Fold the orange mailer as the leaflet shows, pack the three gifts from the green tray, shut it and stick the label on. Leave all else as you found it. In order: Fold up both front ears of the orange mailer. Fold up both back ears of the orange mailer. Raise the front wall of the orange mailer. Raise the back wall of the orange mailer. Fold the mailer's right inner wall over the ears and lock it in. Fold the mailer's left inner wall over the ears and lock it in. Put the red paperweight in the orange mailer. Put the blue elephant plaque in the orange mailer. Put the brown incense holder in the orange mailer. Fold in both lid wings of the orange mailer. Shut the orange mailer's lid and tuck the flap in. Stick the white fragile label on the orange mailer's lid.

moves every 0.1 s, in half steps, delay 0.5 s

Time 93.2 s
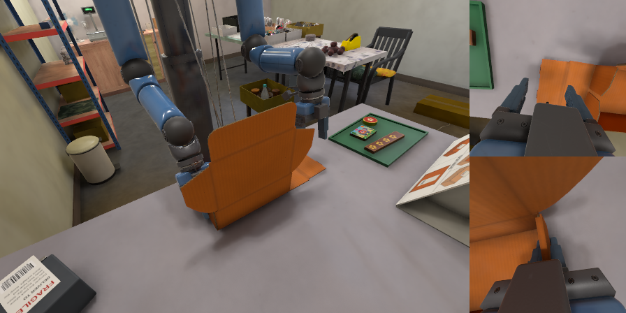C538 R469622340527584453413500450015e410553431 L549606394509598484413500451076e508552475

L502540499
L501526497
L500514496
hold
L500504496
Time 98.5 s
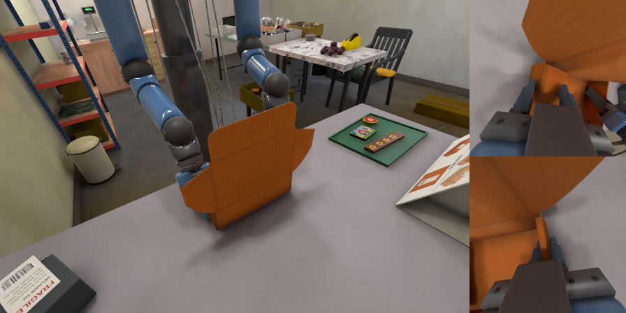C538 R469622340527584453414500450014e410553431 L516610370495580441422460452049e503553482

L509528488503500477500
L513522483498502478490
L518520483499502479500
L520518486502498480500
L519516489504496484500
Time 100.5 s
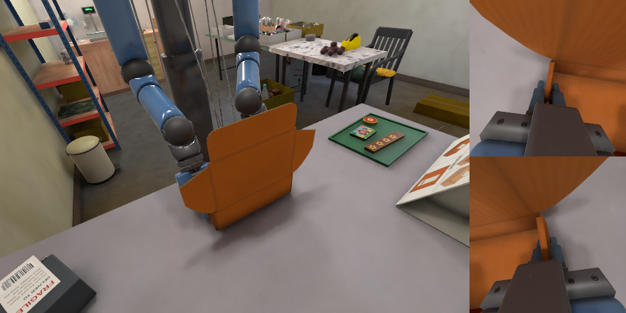C538 R469622340527584453413500450014e411553431 L520617371538583459415514449017e501552472

L514510501494498506500
L512522500495498508500
L509528499496500509500
L506534499494500510500
L501528497491498517500
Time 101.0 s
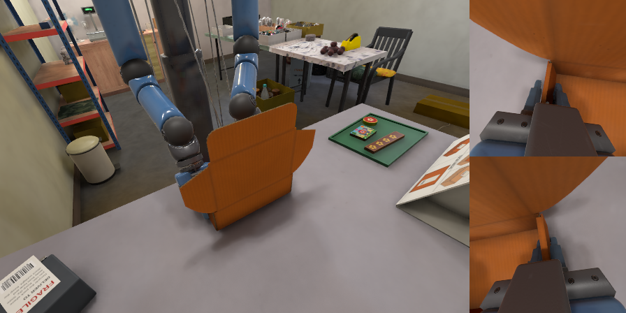C538 R469622340527584453413500450014e410553431 L521618370545581463417523450027e501552470

L497528495489498521500
L500524496491500512503
L505522497495500503500
hold
hold
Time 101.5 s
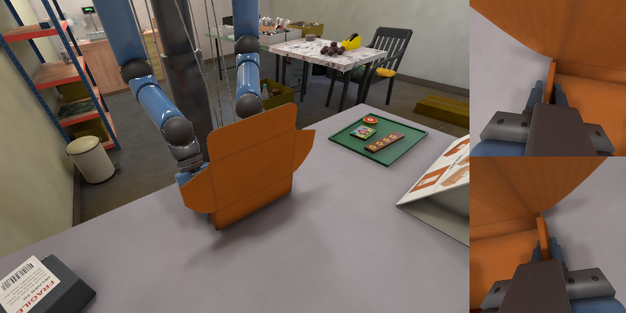C538 R469622340527584453413500450014e410553431 L521621370538582457415512448024e502552471

hold
hold
L516522504504500484500
L526522508511500472500
L523526507508500479500
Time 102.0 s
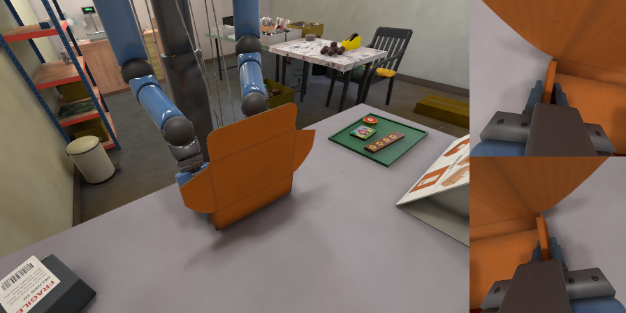C538 R469622340527584453413500450014e411553431 L520622369528584454415500447027e502552472

L515528502499500491497
L508526498491498508500
L501522495484498516500
L501520495486498511500
hold
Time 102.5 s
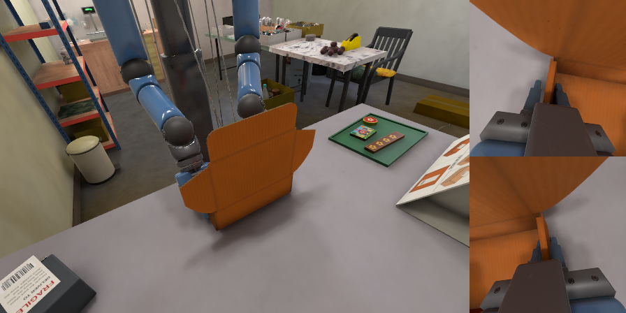C538 R469622340527584453413500450014e410553431 L521622370536584459415512448028e502552470

hold
hold
hold
L509514499501500490500
L510508501504500484500
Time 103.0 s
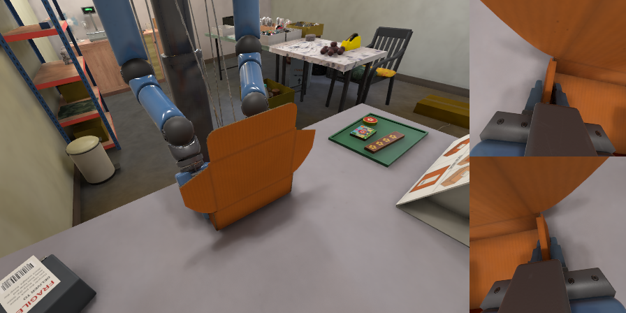C538 R469622340527584453413500450014e410553431 L519622369528584454415499448025e502552473

L509498499507500477500
L508490498509500476500
L505486497508500479500
L505486497506498483500
L502490496
hold
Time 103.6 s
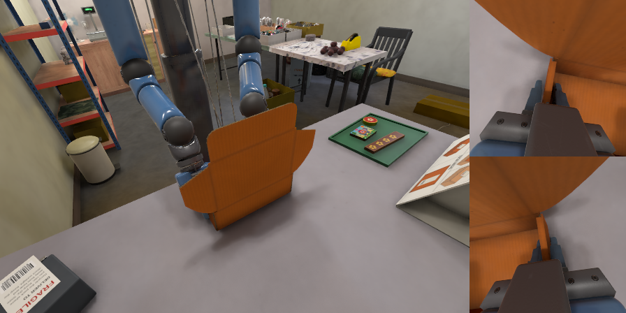C538 R469622340527584453413500450014e410553431 L520621369532584456415505448025e502552472

hold
L500498496501500497490
L500498496501500497490
L500498496500500500490
hold
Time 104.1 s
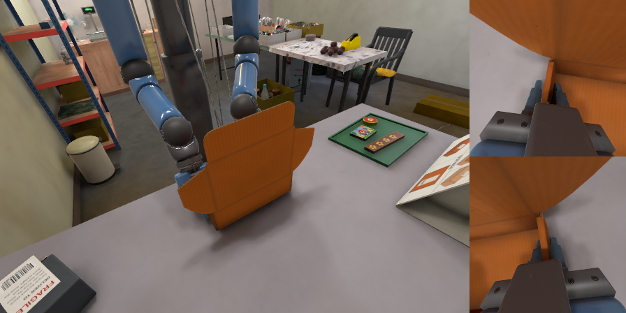C538 R469622340528584453414500449014e410553431 L521619370545581462417522449026e501551469

L500498496501498497490
hold
L501502495503496494500
L501502495501496497500
L501500495498496504504
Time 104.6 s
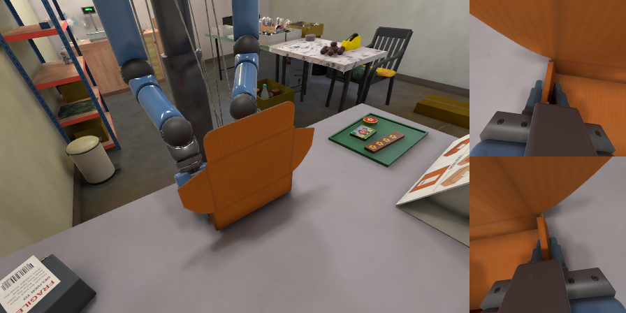C538 R469622340528584453414500449014e410553432 L521619370544581462417522449022e501551469

L502502496497496502500
L502500496498496501500
hold
hold
L502500496501498497500
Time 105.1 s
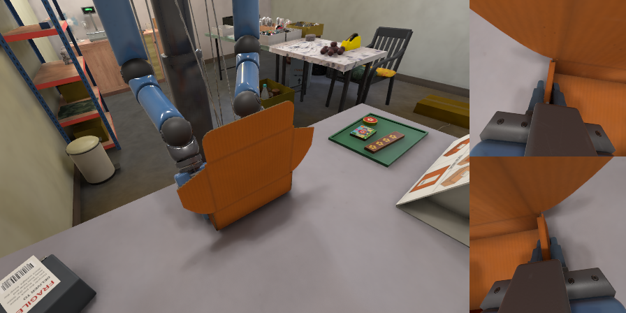C538 R469622340528584453414501449014e410553431 L521618370539582459415515450017e501552471

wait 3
L505500497506498490500
L506500499509498483510
L506500499511498479500
L509500499513498478500
L510500501
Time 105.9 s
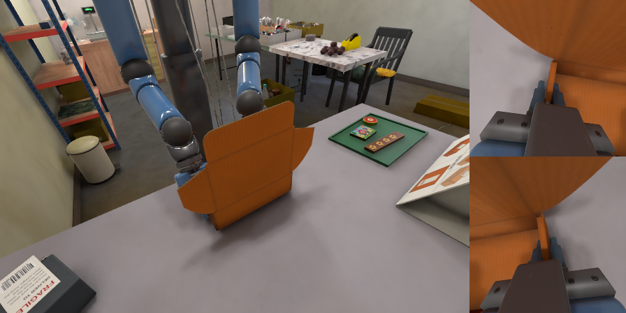C538 R469622340528584453414501449014e410553431 L521618370536583457415511449016e502552472

L509498499
L511498503500498500500
L514500504498498504500
L514510504497498506500
L511522503495498508500
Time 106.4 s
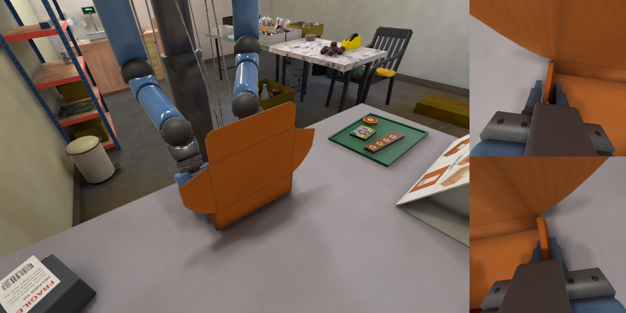C538 R469622340528584453414500449014e410553431 L521618370544581462416522450026e501551469

L508528502494498510500
L505532501495498512500
L500528496491500517500
L496526493487500522500
L500524496490500515500
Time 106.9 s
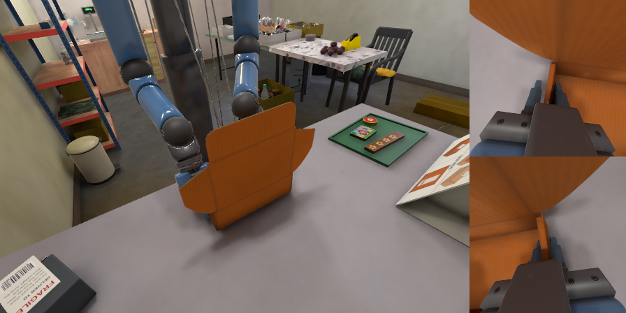C538 R469622340528584453414500449014e410553431 L522619370543581461416520449026e501552470

L505522497
hold
hold
L516522504504500484500
L524524509511500472500
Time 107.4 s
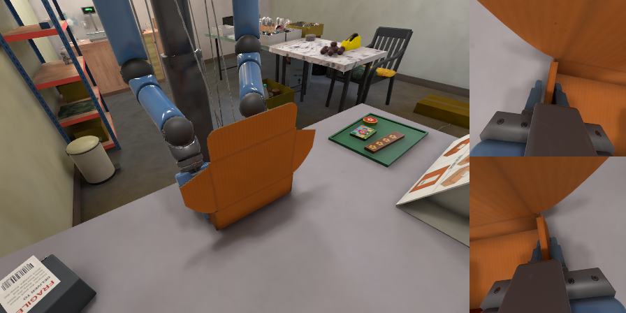C538 R470622340527584453414500450014e411553431 L520621370531584455415503447026e502552472

L520526507508502479500
L513530502499502494500
L504526495489500509500
L498522492483498519500
L500520493487498513500
